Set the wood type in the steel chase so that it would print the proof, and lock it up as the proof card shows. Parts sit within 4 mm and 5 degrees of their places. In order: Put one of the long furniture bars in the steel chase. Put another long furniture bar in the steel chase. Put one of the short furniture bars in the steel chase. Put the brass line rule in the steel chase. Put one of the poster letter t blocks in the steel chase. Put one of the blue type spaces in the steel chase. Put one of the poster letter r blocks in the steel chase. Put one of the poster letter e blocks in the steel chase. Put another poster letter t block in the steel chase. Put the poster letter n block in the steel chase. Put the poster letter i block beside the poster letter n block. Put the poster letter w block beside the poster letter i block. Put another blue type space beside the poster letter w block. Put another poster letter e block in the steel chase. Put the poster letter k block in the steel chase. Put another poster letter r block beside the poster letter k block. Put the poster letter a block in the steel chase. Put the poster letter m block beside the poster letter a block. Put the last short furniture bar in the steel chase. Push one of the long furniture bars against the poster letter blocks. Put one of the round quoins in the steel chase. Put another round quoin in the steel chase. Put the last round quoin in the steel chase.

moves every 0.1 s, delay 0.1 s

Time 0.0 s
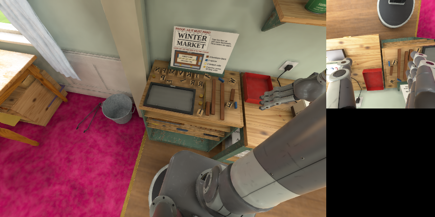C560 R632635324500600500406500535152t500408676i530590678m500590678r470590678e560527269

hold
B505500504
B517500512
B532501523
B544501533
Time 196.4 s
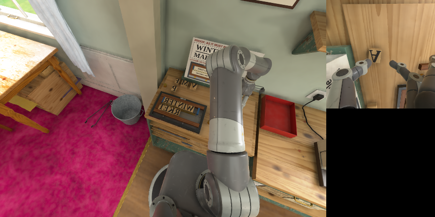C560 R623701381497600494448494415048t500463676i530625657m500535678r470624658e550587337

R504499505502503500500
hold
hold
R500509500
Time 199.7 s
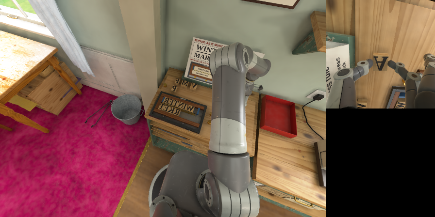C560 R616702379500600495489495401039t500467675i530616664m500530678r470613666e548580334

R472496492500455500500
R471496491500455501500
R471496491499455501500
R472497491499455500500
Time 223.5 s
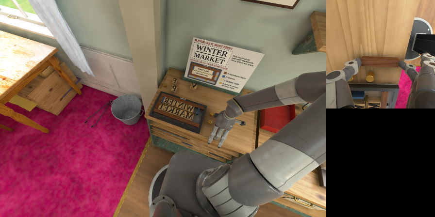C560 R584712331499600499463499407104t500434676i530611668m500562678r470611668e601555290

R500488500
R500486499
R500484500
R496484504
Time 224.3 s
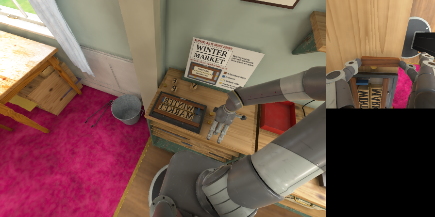C560 R577701338499600499463499407104t500434676i530609670m500562678r470611668e596550289

R463500534
R468505530
R475509522500500500500
R485508513
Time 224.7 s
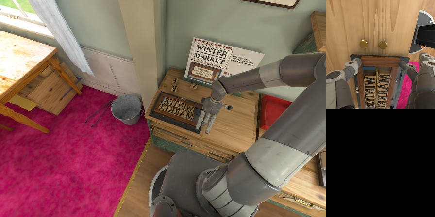C560 R561703352499600498463498407104t500434676i530609670m500562678r470611668e591555301

R494503506
hold
hold
hold
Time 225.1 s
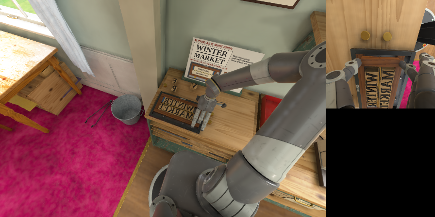C560 R560703354499600498463498407104t500434676i530609670m500562678r470611668e590556303

R501505500
R501509499
R500509499
R500506500
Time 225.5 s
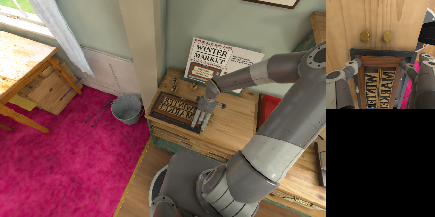C560 R560706354499600498463498407104t500434676i530609670m500562678r470611668e590557304

R500504500
R500503500
R499503501
R497503501
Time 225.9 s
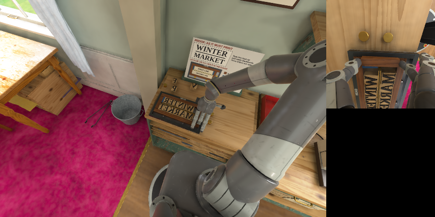C560 R560708354499600498463498407104t500434676i530609670m500562678r470611668e590559306

R494502502
R492501503
R492500503
R491500503
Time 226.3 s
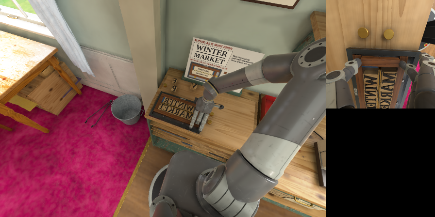C560 R557709355499600498463498407104t500434676i530609670m500562678r470611668e588559308

R492500503
R493500503
R495500502500499500500
R497500501e502502501
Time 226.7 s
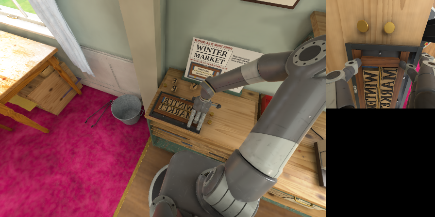C560 R554709356499600498463498407104t500434676i530609670m500562678r470611668e587560309

R498500501
Rt500504500i500499500m500494500
Rt500501500m500498500
Rt500499500i500501500m500501500
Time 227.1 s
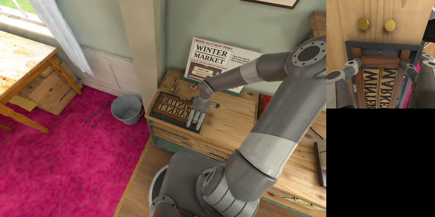C560 R553709356499600498463498407104t500434676i530608670m500562678r470611668e587560309

Rt500498500m500502500
Rt500497500m500503500
Rt500495500m500504500
Rt500492500i500507495m500508500r500506495
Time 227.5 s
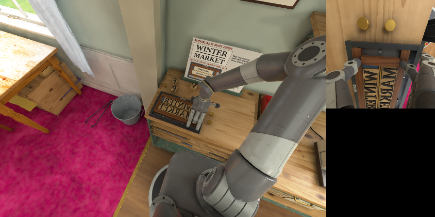C560 R553709356499600498463498407109t500432676i530609669m500564678r470611668e587560309

Rt500494500i500508494r500508494
Ri500512490r500511491
Ri500509492r500509493
Ri500509492r500505495
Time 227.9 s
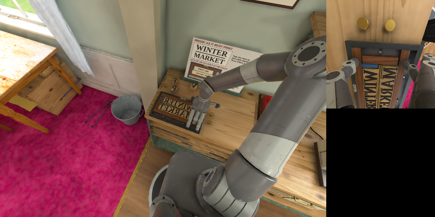C560 R553709356499600498463498407121t500426676i530616664m500571678r470621661e587560309

Ri500509492r500504496
Ri500509492
Ri500505496
Ri500505496
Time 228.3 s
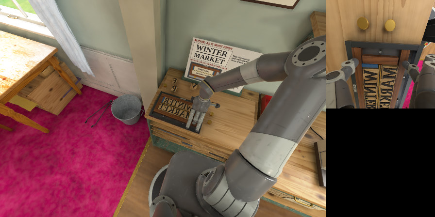C560 R553709356499600498463498407122t500426676i530623659m500571678r470624657e587560309

Ri500502498
hold
Ri500501499
R500496499502500500500
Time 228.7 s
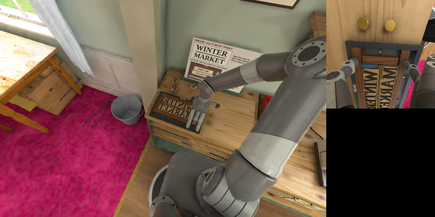C560 R553709356499600499463499407122t500426676i530623659m500571678r470624657e587560309

R500490499505500498500i500503497
R509487509507501497500
R525490528507501497500
R534496536505500498500i500503497
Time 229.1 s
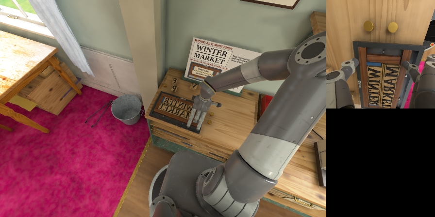C560 R559704362503600508463508408122t500426676i530622659m500572678r470625657e586556307

R530502530
R519505518
R507509508
R501509502
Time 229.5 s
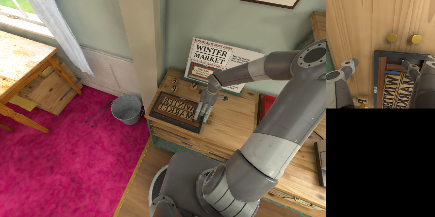C560 R568707371503600509463510408122t500426676i530622659m500572678r470625657e590561308

R499506500
R497503501
R494501502
R493500503
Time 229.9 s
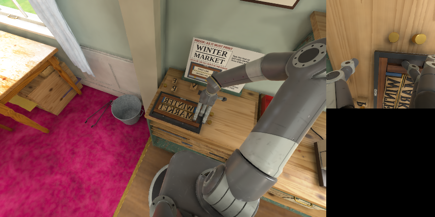C560 R566709372504600509463510408122t500426676i530622659m500572678r470625657e589562310

R494500502
R496500501
R498500501
Rm500501500
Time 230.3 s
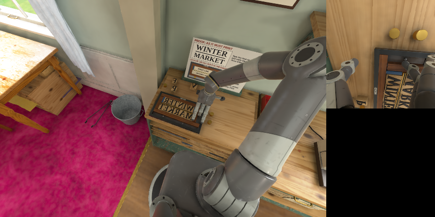C560 R564708372504600509463510407123t500426676i530622659m500572678r470625657e588562311

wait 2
R501498499
R502495499
R502490499
R499486499
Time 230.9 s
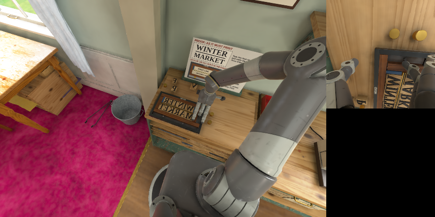C560 R565707372504599509463510408123t500426676i530622659m500572678r470625657e588561309

R490489498
R479495496
R465498494501500499500
R454499491
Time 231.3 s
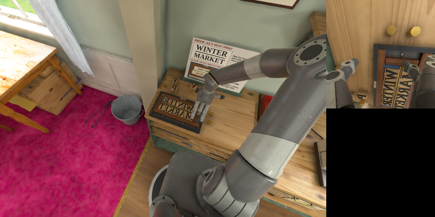C560 R558703371504599510463510408123t500426676i530622659m500572678r470625657e582557309

R448500489501500500500e472495510
R447500490501500500500e471497510
R449501490e469499511
R452502490e470500511
